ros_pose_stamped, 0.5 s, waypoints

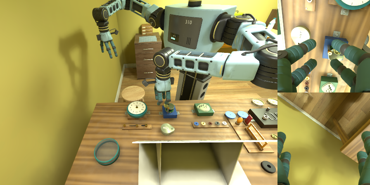R 405 -349 1117, 0 0 -100, 0 100 0, 112, tips 19 -66 131, 19 66 131, -19 66 131, -19 -66 131. L 374 126 1007, 0 0 -100, -50 -86 0, 23, tips 19 19 131, 19 -19 131, -19 -19 131, -19 19 131. Base. Camera 715 449 1444, -42 -64 -64, -81 59 -6
right_pose: {position: {x: 0.4047, y: -0.3490, z: 1.1169}, orientation: {x: 0.000, y: -1.000, z: -0.002, w: 0.001}}
right_gripper: {position: 0.1117}
right_thumb: {thumb_x: 0.0186, thumb_y: -0.0658, thumb_z: 0.1312}
right_index: {index_x: 0.0186, index_y: 0.0657, index_z: 0.1312}
right_middle: {middle_x: -0.0186, middle_y: 0.0657, middle_z: 0.1312}
right_ring: {ring_x: -0.0186, ring_y: -0.0657, ring_z: 0.1312}
left_pose: {position: {x: 0.3743, y: 0.1265, z: 1.0073}, orientation: {x: 0.966, y: -0.260, z: 0.000, w: 0.000}}
left_gripper: {position: 0.0225}
left_thumb: {thumb_x: 0.0186, thumb_y: 0.0194, thumb_z: 0.1308}
left_index: {index_x: 0.0186, index_y: -0.0193, index_z: 0.1310}
left_middle: {middle_x: -0.0186, middle_y: -0.0193, middle_z: 0.1310}
left_ring: {ring_x: -0.0186, ring_y: 0.0191, ring_z: 0.1310}
base: {forward: 0.0000, left: 0.0000, turn_left: 0.000}

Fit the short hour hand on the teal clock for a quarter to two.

right_pose: {position: {x: 0.4045, y: -0.3493, z: 1.1169}, orientation: {x: 0.000, y: -1.000, z: -0.001, w: 0.001}}
left_pose: {position: {x: 0.3739, y: 0.1264, z: 1.0075}, orientation: {x: 0.966, y: -0.260, z: 0.000, w: 0.001}}
left_gripper: {position: 0.0233}
left_thumb: {thumb_x: 0.0186, thumb_y: 0.0198, thumb_z: 0.1308}
left_index: {index_x: 0.0186, index_y: -0.0200, index_z: 0.1309}
left_middle: {middle_x: -0.0186, middle_y: -0.0200, middle_z: 0.1309}
left_ring: {ring_x: -0.0186, ring_y: 0.0199, ring_z: 0.1309}
base: {forward: 0.0826, left: -0.0483, turn_left: -0.105}
